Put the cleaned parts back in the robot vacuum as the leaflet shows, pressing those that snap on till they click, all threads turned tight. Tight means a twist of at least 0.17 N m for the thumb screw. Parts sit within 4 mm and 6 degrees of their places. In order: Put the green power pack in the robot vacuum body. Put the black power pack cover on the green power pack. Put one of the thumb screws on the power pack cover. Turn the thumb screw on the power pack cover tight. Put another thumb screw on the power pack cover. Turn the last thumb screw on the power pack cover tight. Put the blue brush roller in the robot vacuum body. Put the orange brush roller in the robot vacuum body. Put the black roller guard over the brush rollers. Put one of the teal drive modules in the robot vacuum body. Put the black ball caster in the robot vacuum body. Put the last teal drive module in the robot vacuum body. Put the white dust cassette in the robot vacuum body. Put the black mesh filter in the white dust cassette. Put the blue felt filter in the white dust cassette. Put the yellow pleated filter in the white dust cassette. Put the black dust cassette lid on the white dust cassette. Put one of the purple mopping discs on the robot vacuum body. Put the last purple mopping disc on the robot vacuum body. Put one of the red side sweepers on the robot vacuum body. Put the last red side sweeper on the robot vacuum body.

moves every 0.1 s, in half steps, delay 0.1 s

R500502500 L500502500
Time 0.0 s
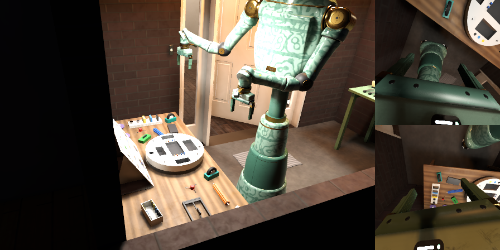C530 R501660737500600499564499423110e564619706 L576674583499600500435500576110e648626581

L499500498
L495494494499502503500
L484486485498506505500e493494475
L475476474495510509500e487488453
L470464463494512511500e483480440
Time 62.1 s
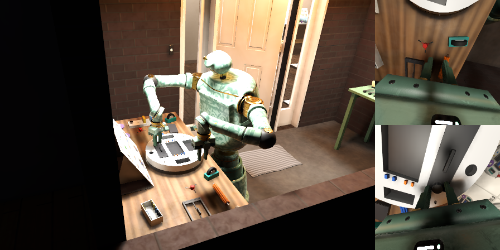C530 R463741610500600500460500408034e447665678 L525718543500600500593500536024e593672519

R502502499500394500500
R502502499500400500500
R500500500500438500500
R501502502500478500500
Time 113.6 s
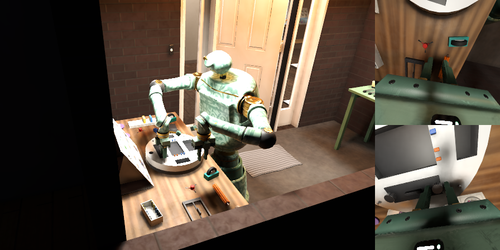C530 R474741582500600501535501406033e460665649 L525718543500600500593500536024e593672519

R501500502500500500492
R500502500
hold
hold
R500502500500544500492
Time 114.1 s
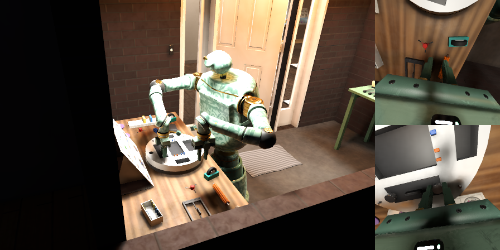C530 R474741582500600501535501406024e460665649 L525718543500600500593500536024e593672519

R500502500500590500500e495514504
R500502500500606500500
R500502500500608500500
R500502500500608500500
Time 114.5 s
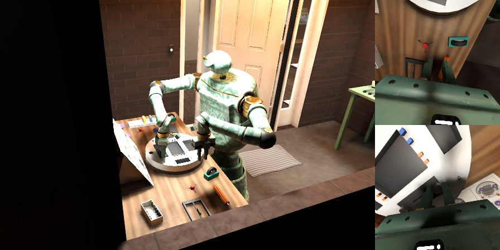C530 R474741582500600501475501403024e459668650 L525718543500600500593500536024e593672519

R500502500500606500500
R500502500500606500500
R500502500500606500500
R500502500500606500500
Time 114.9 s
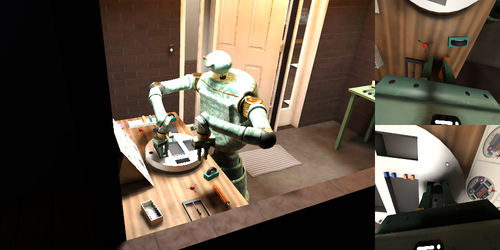C530 R474741582501600501413501451024e459670650 L525718543500600500593500536024e593672519

R500502500500608500500
R500502500500608500500
R500502500500606500500
R500502500500606500500e499522503
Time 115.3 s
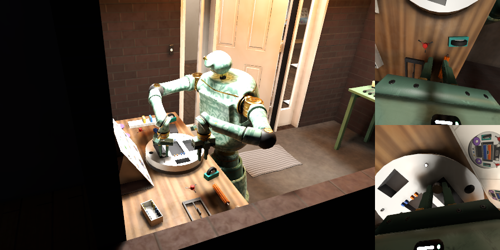C530 R474741582501600501404500528024e458673651 L525718543500600500593500536024e593672519

R500502500500608500500
R500502500500608500500
R500502500500608500500
R500502500500606500500
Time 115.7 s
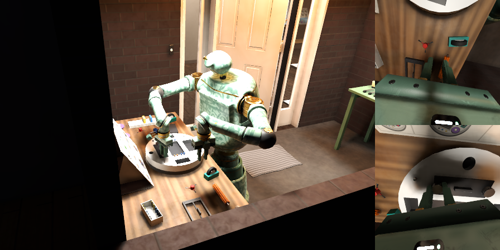C530 R474741582500600500453500588024e458678652 L525718543500600500593500536024e593672519

R498502501500606500500
R498502501500606500500
R498502501500606500500
R498502501500608500500
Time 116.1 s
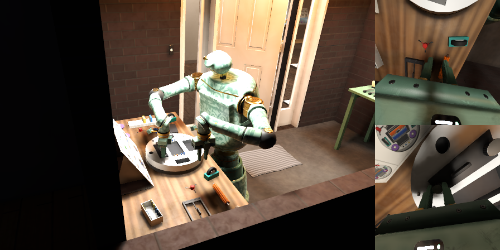C530 R474741582500600500530500595024e458682652 L525718543500600500593500536024e593672519

R498500501500608500500
R498500501500608500500
R498500501500608500500
R498500501500608500500e506528499
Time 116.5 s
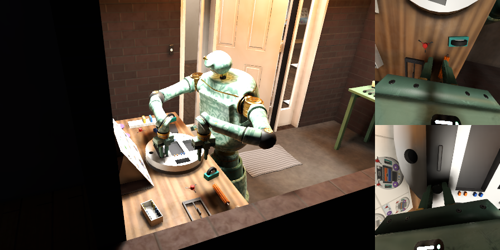C530 R474741582500600500589500545024e459686653 L525718543500600500593500536024e593672519

R498500501500600500500
R498500501500562500500
R500500500500522500500
hold
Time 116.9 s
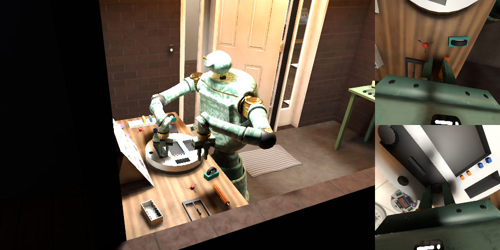C530 R474741582500600501599500489024e460690652 L525718543500600500593500536024e593672519

hold
R499500503500500500510
hold
hold
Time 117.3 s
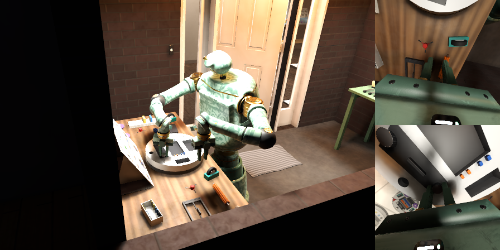C530 R474741582500600501599500488034e460690653 L525718543500600500593500536024e593672519

R502502499
hold
hold
R501502502
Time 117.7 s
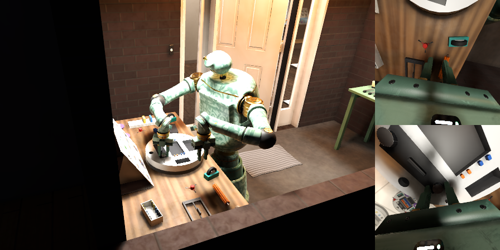C530 R474741582500600501599500488034e460690652 L525718543500600500593500536024e593672519

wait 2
R501502502500454500500
R501500502500408500500
R501500502500392500500
R500502500500392500500
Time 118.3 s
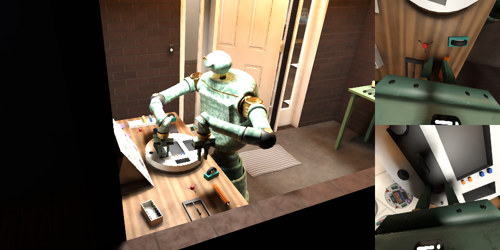C530 R474741582500600501595500531034e459686653 L525718543500600500593500536024e593672519

R500502500500390500500
R502500499500390500500
R501500502500392500500
R501502502500392500500
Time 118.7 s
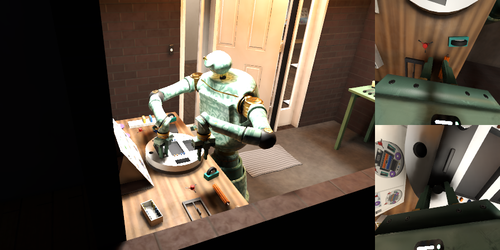C530 R474741582500600501542499591034e458681652 L525718543500600500593500536024e593672519

R501502502500392500500
R502500499500390500500
R502500499500390500500
R500500500500392500500
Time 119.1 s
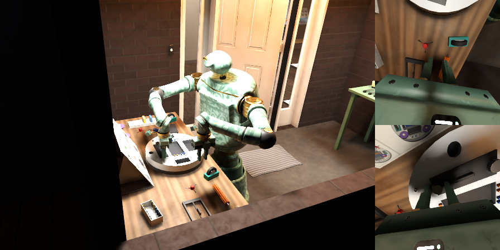C530 R474741582500600501463499593034e458676651 L525718543500600500593500536024e593672519

R501502502500390500500
R501500502500390500500e501488497
R501500502500392500500
R500502500500392500500
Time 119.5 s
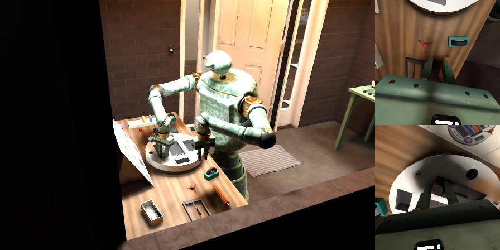C530 R474741582500600501407500537034e458673651 L525718543500600500593500536024e593672519

R500502500500390500500
R500502500500390500500
R503500501500392500500
R503500501502392499500
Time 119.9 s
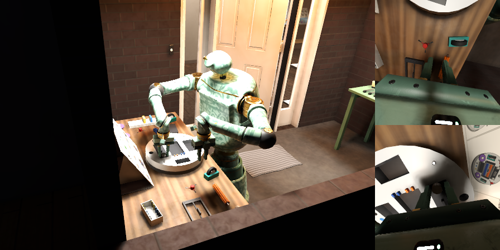C530 R474741582500600501409500458034e459669650 L525718543500600500593500536024e593672519

R500502500502390499500
R500502500500390500500
R501502502499390498500
R501500502499390498500
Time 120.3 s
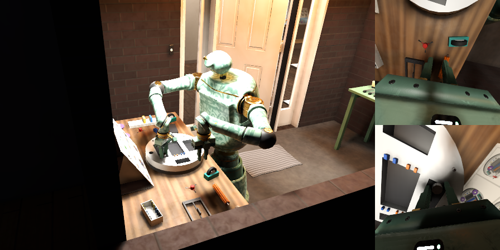C530 R474742582500600501469501405034e460667649 L525718543500600500593500536024e593672519

R500500500500392500500
R500502500500392500500
R500502500500392500500
R501500502500398500500
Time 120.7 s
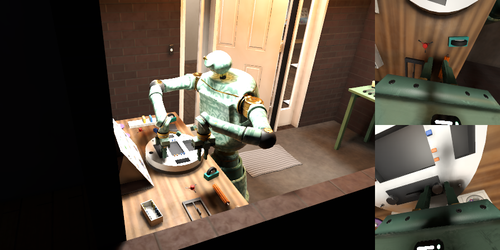C530 R474742582501600501548500412034e460664649 L525718543500600500593500536024e593672519

R501502502500434500500
hold
hold
hold
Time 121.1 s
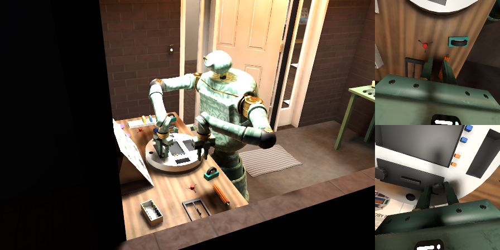C530 R474742582501600501578500437034e460664649 L525718543500600500593500536024e593672519

R503500501500500500492
hold
hold
R500502500
hold
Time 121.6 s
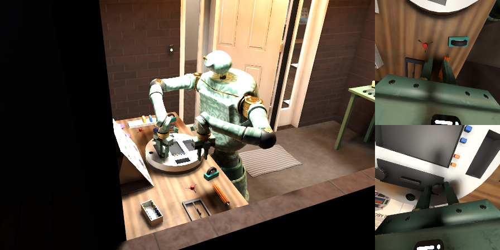C530 R474741582501600501578500437031e460664649 L525718543500600500593500536024e593672519

R500502500500500500492
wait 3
R501502502500500500492
hold
hold
R501502502500546500500
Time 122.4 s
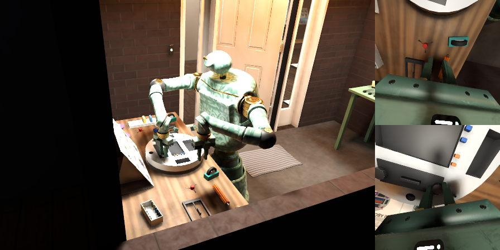C530 R474742582501600501578500437024e460664649 L525718543500600500593500536024e593672519

R501502502500592500500e495512504
R500502500500608500500
R500502500500608500500
R500502500500610500500
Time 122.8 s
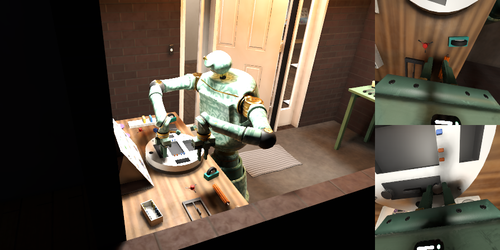C530 R474742582501600501526500403024e460666649 L525718543500600500593500536024e593672519

R500502500500610500500
R500500500500610500500
R502500499500610500500
R502500499500610500500
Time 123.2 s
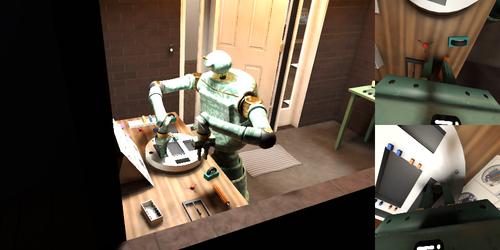C530 R474742582501600500447501415024e459668650 L525718543500600500593500536024e593672519

R502500499500610500500
R500500500500610500500
R500500500500610500500e498520501
R500500500500610500500
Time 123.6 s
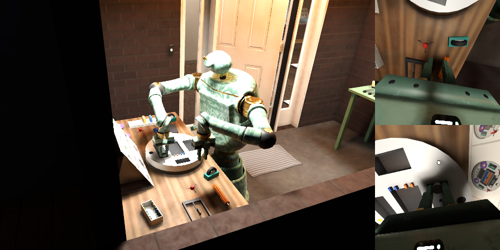C530 R474742582500600500402500481024e458671651 L525718543500600500593500536024e593672519

R500500500500610500500
R499500498500610500500
R499500498500608500500
R499500498500608500500
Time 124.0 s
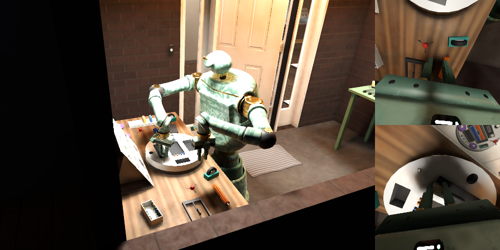C530 R474742582500600501419500559024e458675651 L525718543500600500593500536024e593672519

R500500500500610500500
R500500500500610500500
R498500501500610500500
R498500501500610500500
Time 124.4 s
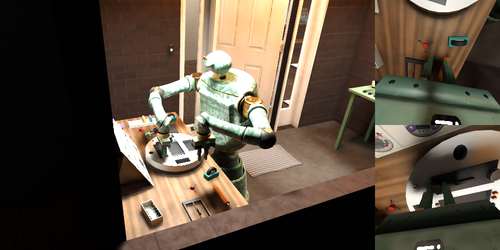C530 R474742582501600501488499599024e458679652 L525718543500600500593500536024e593672519

R498500501500610500500
R498500501500610500500
R498500501501610502500
R498500501501612502500e504528500
